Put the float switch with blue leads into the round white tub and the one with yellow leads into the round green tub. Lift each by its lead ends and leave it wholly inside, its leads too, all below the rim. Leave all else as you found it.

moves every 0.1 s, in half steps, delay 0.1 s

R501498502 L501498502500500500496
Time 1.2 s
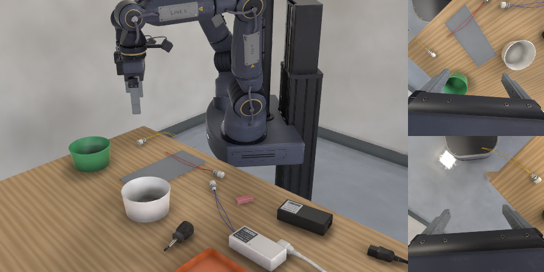C525 R432631645500600500506500400110e487551696 L452609545500600500505500400110e525547572

L509502495500504500500
L519506484500510500487
L535512464500518500500
L550520443500528500477
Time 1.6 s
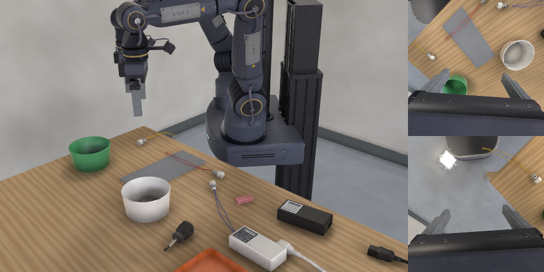C525 R432631645500600500506500400110e487551696 L454610542500600500500500400105e526547572

L559528431500536500500
L565530429498538501491
L565530429498538501500
L566530426500540500490
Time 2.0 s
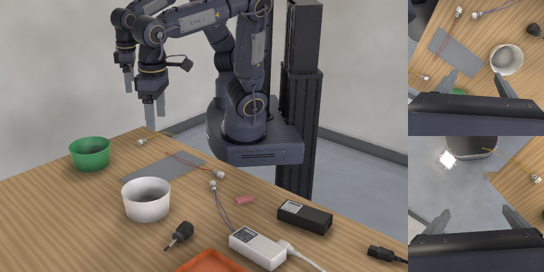C525 R432631645500600500506500400110e487551696 L466616527500600500474500403078e530547572

L564532427500540500500
L566532426498538501490
L566534428498538501500
L564534427499540498491
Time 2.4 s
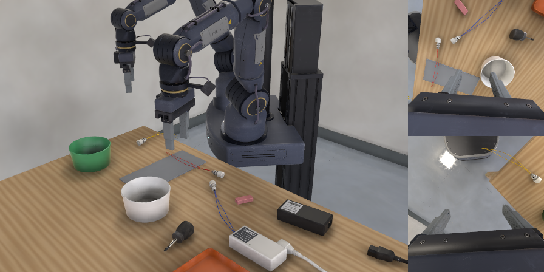C525 R432631645500600500506500400110e487551696 L480623512499600500448500414058e529547571

L564536427499540498500
L564538427498540501490
L567542425498540501500
L566542426498538501490
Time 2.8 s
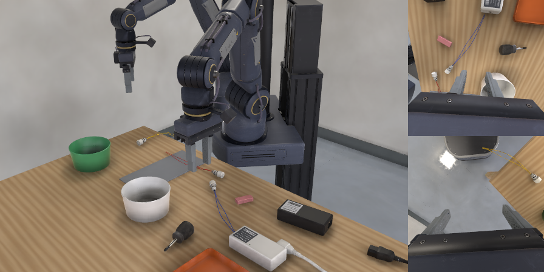C525 R432631645500600500506500400110e487551696 L493632496500600501426500433039e522549566

L564544427498538501500
L565548429500540500496
L556546438500534500500
L542536454498526501500
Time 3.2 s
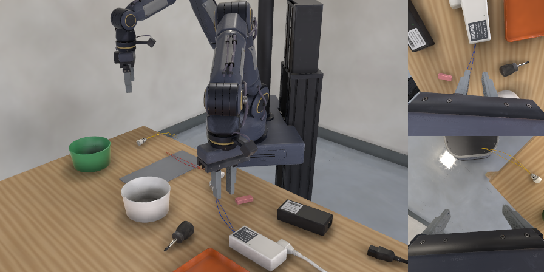C525 R432631645500600500506500400110e487551696 L507642480500600501410500456025e516557555

L525520474497516499500
L512506492
hold
hold
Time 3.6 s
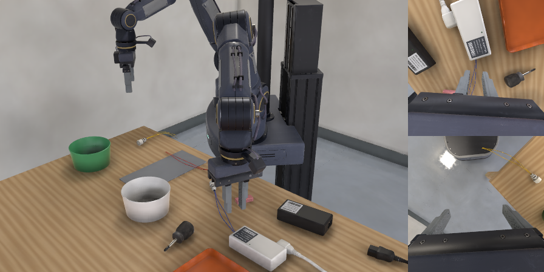C525 R432631645500600500506500400110e487551696 L511646475500600500407500464025e515561549

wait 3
L502496504
hold
hold
L503502501
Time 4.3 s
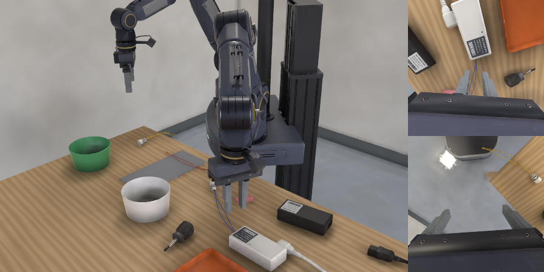C525 R432631645500600500506500400110e487551696 L511646475500600500407500464025e515561549

L503524501
L502548504501502502500
L502566504
L501566502
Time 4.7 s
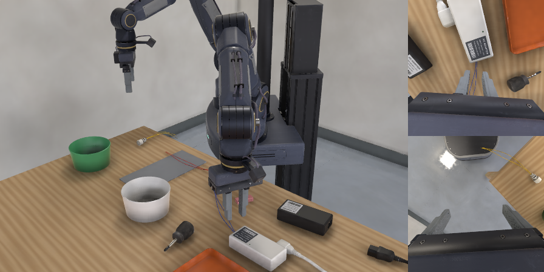C525 R432631645500600500506500400110e487551696 L511653475500600501406500465025e515563548

L501548502
L501528502498500501492
L502514504
L503508501
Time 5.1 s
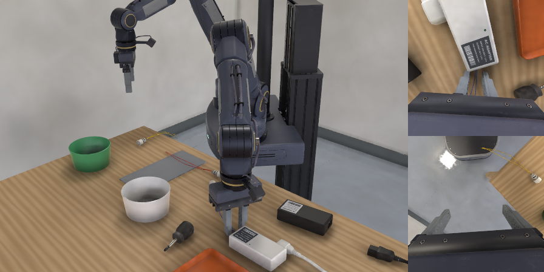C525 R432631645500600500506500400110e487551696 L511663475500600500406500465025e514566544

hold
hold
R503500501 L501500502500500500483
hold
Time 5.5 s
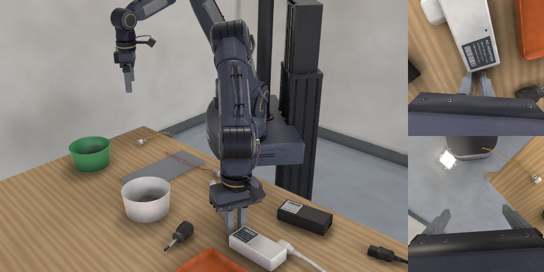C525 R432631645500600500506500400110e487551696 L511663475500600500406500465010e513566544

hold
hold
hold
L502482504
L500460509
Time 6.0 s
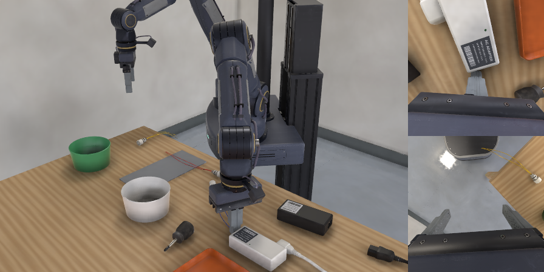C525 R432631645500600500506500400110e487551696 L511663475500600500406500465000e513566544

L498430519
L495414534
L493410548
L490412559
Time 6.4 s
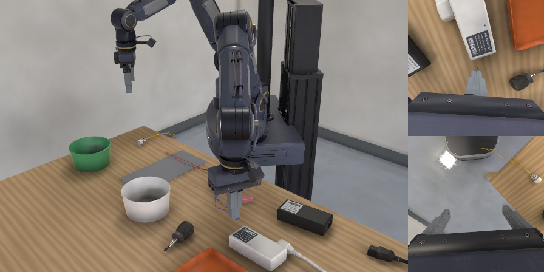C525 R432631645500600500506500400110e487551696 L510651479500600500406500465000e516560550

L489420566
L487424576
L486432582
L486436586
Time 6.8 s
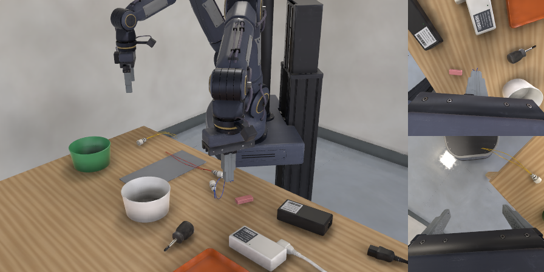C525 R432631645500600500506500400110e487551696 L508634492500600500406500465000e525550565

L486438586
L485440584
L486438582
L487436576
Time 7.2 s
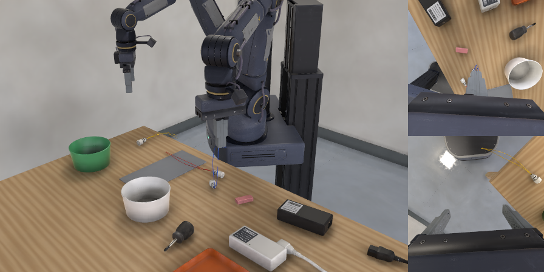C525 R432631645500600500506500400110e487551696 L504621510500600500406500465000e539545578

L492444554
L496456531
L497474513
hold
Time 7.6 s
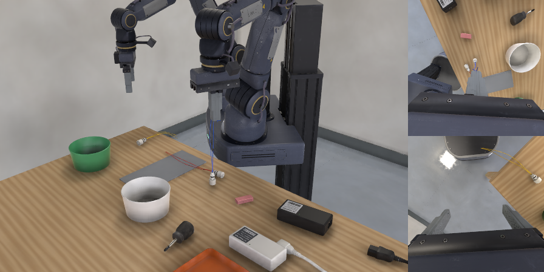C525 R432631645500600500506500400110e487551696 L502610521500600500406500465000e548545584

hold
hold
hold
hold
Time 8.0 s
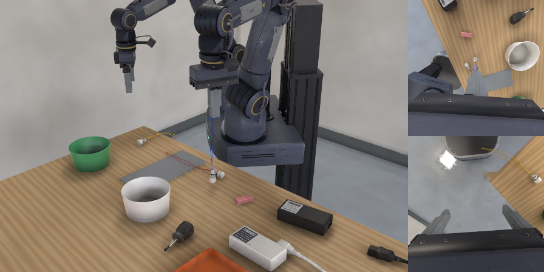C525 R432631645500600500506500400110e487551696 L502609521500600500406500465000e548545584

hold
hold
hold
hold
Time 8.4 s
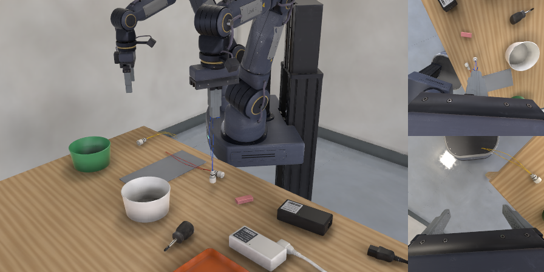C525 R432631645500600500506500400110e487551696 L502609521500600500406500465000e548545584

hold
hold
hold
hold
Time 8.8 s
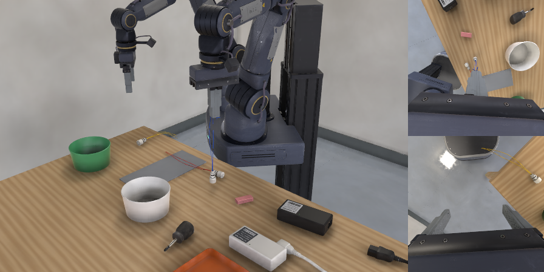C525 R432631645500600500506500400110e487551696 L502609521500600500406500465000e548545584

hold
L502494504496500500500
L502488504493500499500
L499474503492500497500
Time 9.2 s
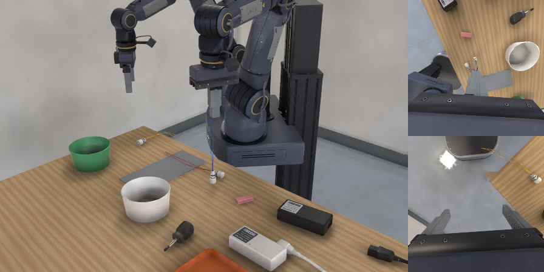C525 R432631645500600500506500400110e487551696 L502608522500600499406500465000e548545585

L495462498491500496500
L487452496489500497500
L478444493489500497500
L469446489489500497500
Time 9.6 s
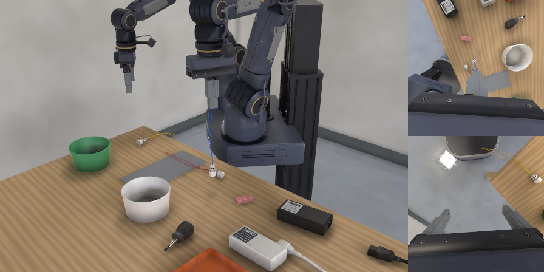C525 R432631645500600500506500400110e487551696 L500601521502600493406500465000e549545585

L458452483487500496500
L448466477487500496500
L441480472487500496500
L430490468487500496500
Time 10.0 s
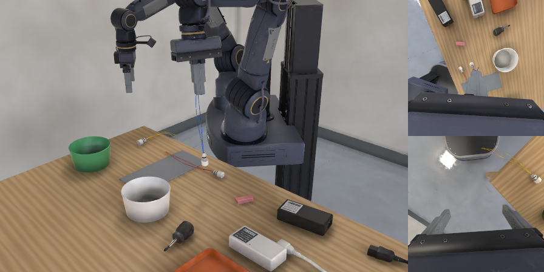C525 R432631645500600500506500400110e487551696 L491592517506599484406500465000e544545580

L425496467487500496500
L422500466487498496500
L425500467487500497500
L433498469489500497500
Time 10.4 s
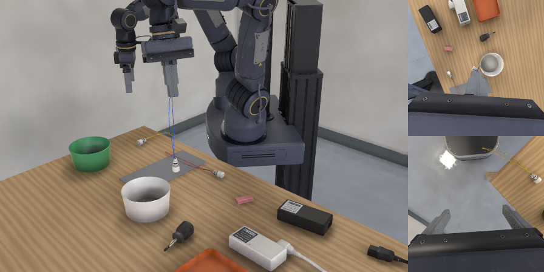C525 R432631645500600500506500400110e487551696 L475591510510596475407500465000e531547572

L439498473488500495500
L448498477487500497500
L460498482487500497500
L471496488490500498500
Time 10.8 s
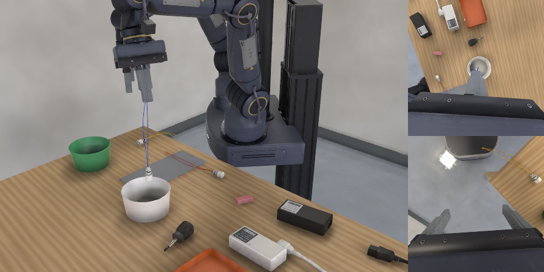C525 R432631645500600500506500400110e487551696 L462591503512594467407500464000e519550566

L478498493492500497500
L489498497
hold
hold
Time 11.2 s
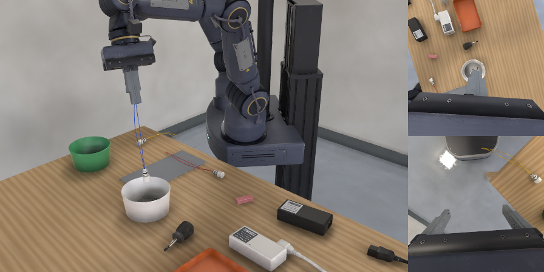C525 R432631645500600500506500400110e487551696 L457591501514592462407500464000e514552564

hold
hold
hold
hold
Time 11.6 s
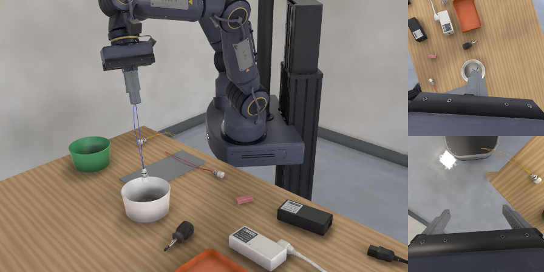C525 R432631645500600500506500400110e487551696 L457591501514592462407500464000e514552564

hold
hold
L508512516489500497500
L515528528481500494500
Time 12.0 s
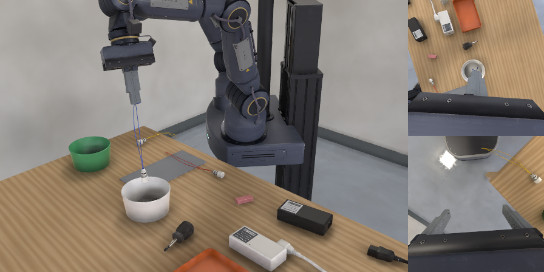C525 R432631645500600500506500400110e487551696 L457591501514592462407500464000e514552564

L517540534478502491500
L514546527478500491500
L507554519478500491500
L500554509480500492500
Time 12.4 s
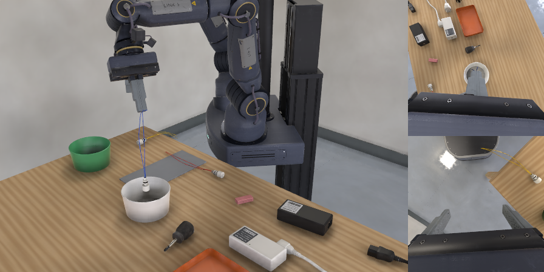C525 R432631645500600500506500400110e487551696 L459599506519584449406500465000e520549568

L495560503483500493500
L494564501486500494500
L493572504489500497500
L493574508493500499500
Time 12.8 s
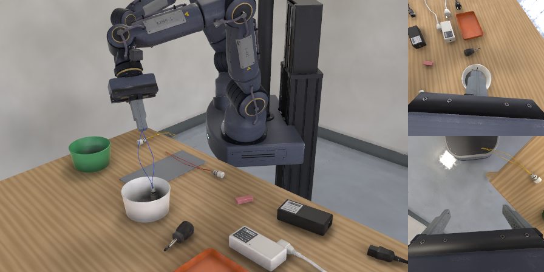C525 R432631645500600500506500400110e487551696 L458612507523575438406500465000e517549568

L495572512
L497566513503500501500
L500558509511500503500
L505550504517500507500
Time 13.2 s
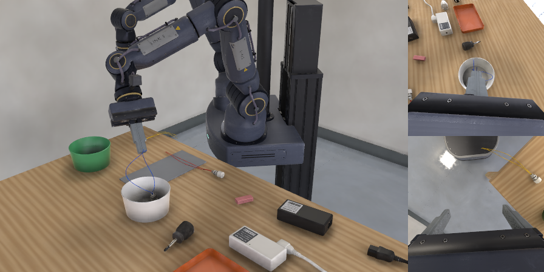C525 R432631645500600500506500400110e487551696 L457628509524573436406500465000e511552566

L507544501522500509500
L506540499525500510500
L504540498528500510500
L504540498531502511500
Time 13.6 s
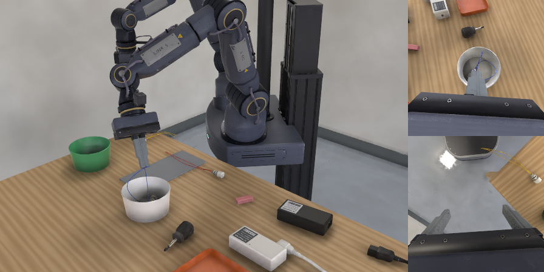C525 R432631645500600500506500400110e487551696 L458638509520583448407500464000e511553564

L501540497531502511500
L500540500529500512500
L499542503526500511500
L500542504526500511500
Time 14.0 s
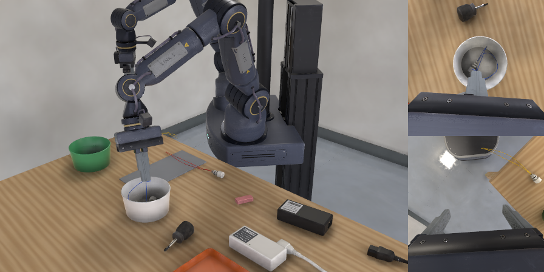C525 R432631645500600500506500400110e487551696 L458647508512594468406500465000e511555560

L500538504528500510500
L499532503531500511500
L499522503529500512500
L500514504526500511513
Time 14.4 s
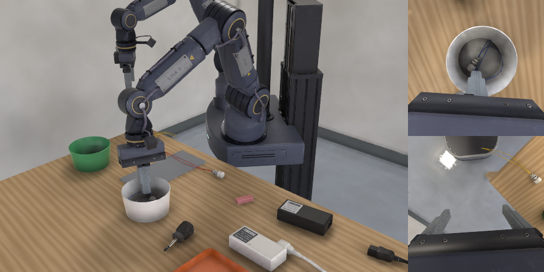C525 R432631645500600500506500400110e487551696 L457655509505599487406500465000e510558555

L500504504517500507500
hold
hold
hold
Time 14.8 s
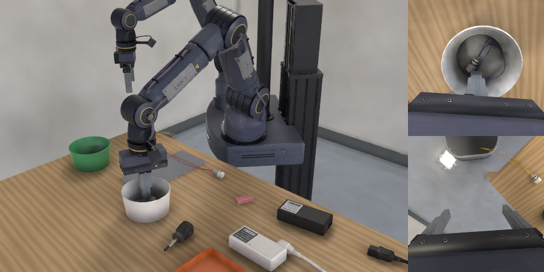C525 R432631645500600500506500400110e487551696 L457657509500600500406500465002e511560552

hold
hold
hold
R500498527 L503476501
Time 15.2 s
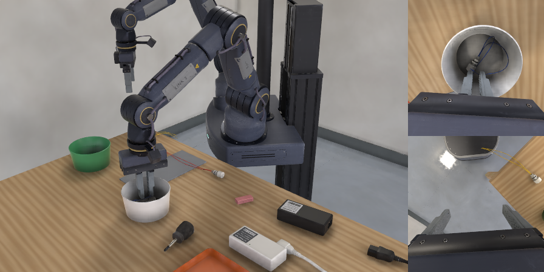C525 R432631645500600500506500400110e487551696 L457657509500600500406500465013e511560552

R499498555 L503452505
R498498580 L504428521496504502500
R498498589 L505418540494510501503
R498498593 L510428567492514502500
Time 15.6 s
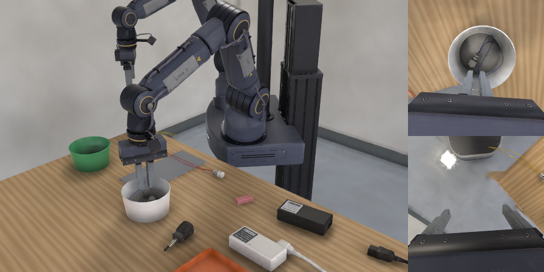C525 R432631654500600500506500400110e490549702 L457649510499600499406499466013e513557555

R499500590 L512448588492516502504
R499500572 L512466602492518502500
R500498547 L513476604490518503500
R500498522 L513484605490518503500
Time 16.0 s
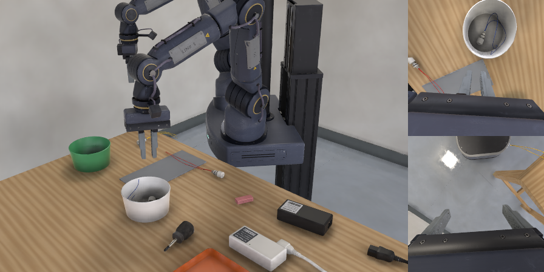C525 R431631672500600500505500400110e494548711 L459637527497600493403496477017e524549566

L513490608492516502500
L513494608492516502500
L513498608492518502504
L513500608489518501500
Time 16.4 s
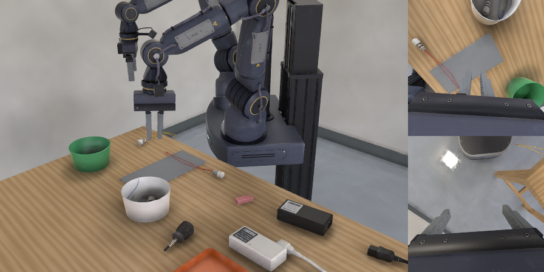C525 R431631675500600500506500400110e495548712 L461635550494599486401493489017e535546574

L513504610489518501505
L514508607491518500500
L514512607491518500500
L513514608491516500500
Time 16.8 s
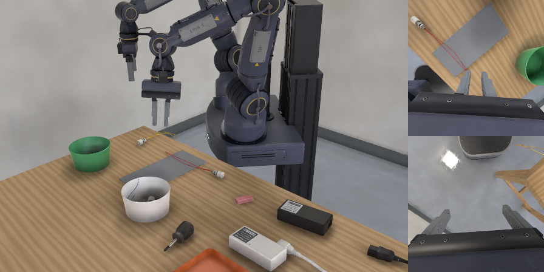C525 R431631675500600500506500400110e495548712 L463636572491597479400492503022e539546575

L513518608491516500503
L513522604490518498500
L513526605490518498500
L513530605490516498500e380516494
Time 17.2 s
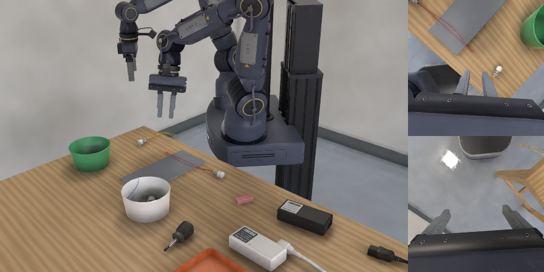C525 R431631675500600500506500400110e495548712 L466640595488596473402493516025e529546572

L513534604490516498503e362524512
L511540600490516498500e357530537
L511544596490516498500
L512552590490516498500
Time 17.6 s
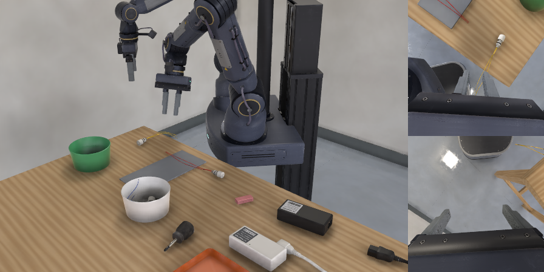C525 R431631675500600500506500400110e495548712 L468647616486593467404496529028e502551575

L511556580490516498500
L509548561493512499500
L506534538496508500503
L504516516497504499500
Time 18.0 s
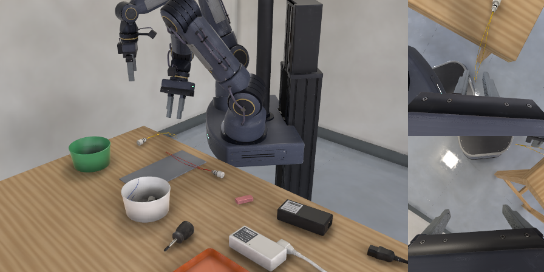C525 R431631675500600500506500400110e495548712 L470658633483591461408499539028e480559592

hold
L502500499
L502500499502500499503
L502500499500500500503
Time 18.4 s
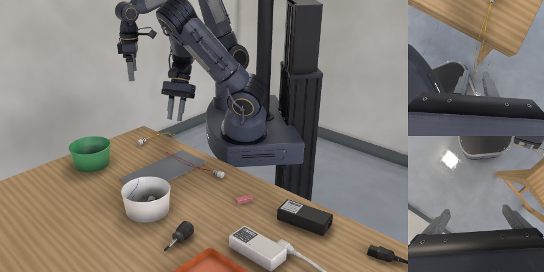C525 R431631675500600500506500400110e495548712 L470660635483590461409500541028e478560596

L502498499500500500503
L503498501500500500503
hold
hold
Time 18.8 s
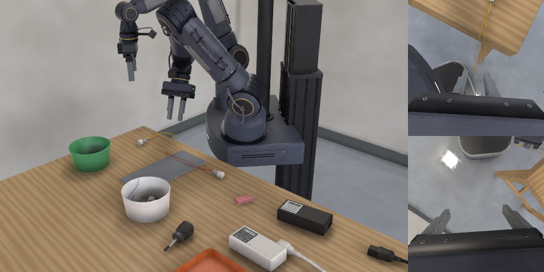C525 R431631675500600500506500400110e495548712 L470660635483590461409501541031e478560596

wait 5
R504498500 L501500497
hold
hold
L502500499
hold
L502504499
L503526496501502502500
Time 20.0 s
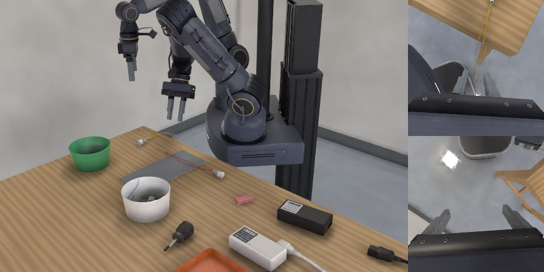C525 R431631675500600500506500400110e495548712 L470660635483590461409501541031e478560596

L501550493
L501566493
L500568496e457540526
L502552499503502501500
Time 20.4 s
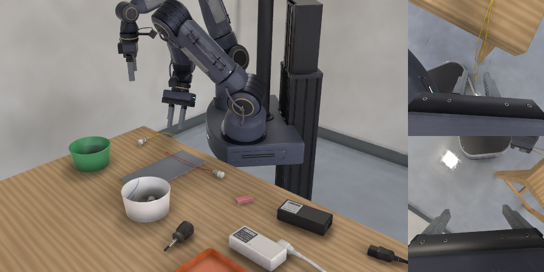C525 R431631675500600500506500400110e495548712 L470670634482590461409500541031e473564599

R502498499 L502530499503502501491
L502514499
L503508501500500500500
hold
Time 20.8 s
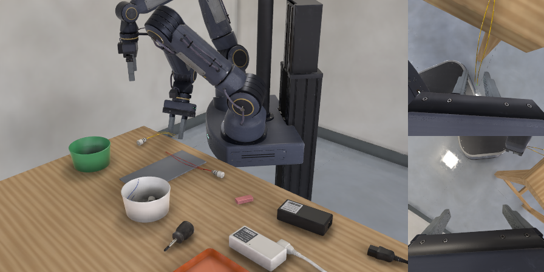C525 R431631675500600500506500400110e495548712 L470678633482591462409499542031e468569602

L500500500
hold
L502498499500500500478
hold
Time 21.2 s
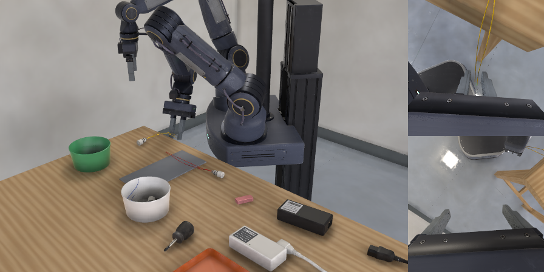C525 R431631675500600500506500400110e495548712 L470678634482591462409500542022e468569603

hold
hold
L500500500
hold
hold
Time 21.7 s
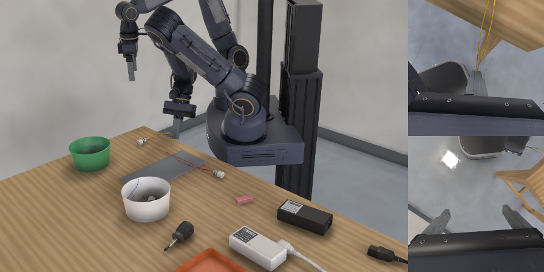C525 R431631675500600500506500400110e495548712 L470678634482591462409500542000e468569603

hold
L502484499
L501464497
L499436494502500499500
L495412491
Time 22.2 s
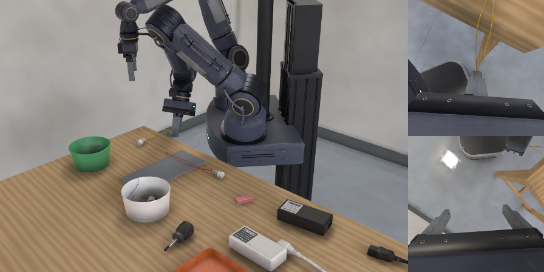C525 R431631675500600500506500400110e495548712 L470675633482591462409500542000e470567601

L490400485505500497500
L485400476507500496500
L480400465509500495500e582462415
L476404461512500494500
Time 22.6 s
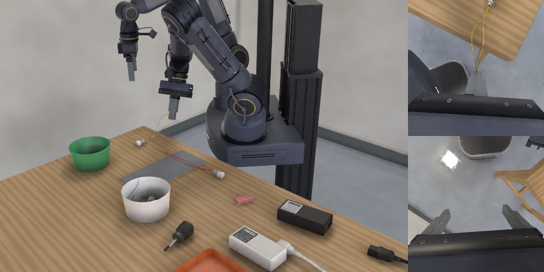C525 R431631675500600500506500400110e495548712 L467655630483592465409499542000e485557587

L469412453514498493500
L465418448514498493500
L461422441516500492500
L459430438519500493500
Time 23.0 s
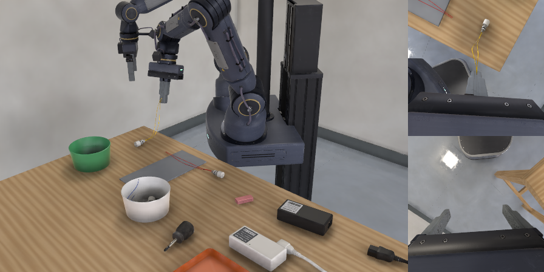C525 R431631675500600500506500400110e495548712 L461636621488596475409500541000e504551572

L456434432520500492500
L455436433521500489500
L456436435520500490500
L460438440519500493500
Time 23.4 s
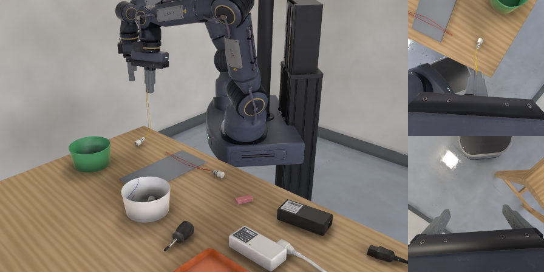C525 R431631675500600500506500400110e495548712 L452622607495599490409500541000e517549568

L473444456513500495500
L485456476507502496500
L495474491
hold
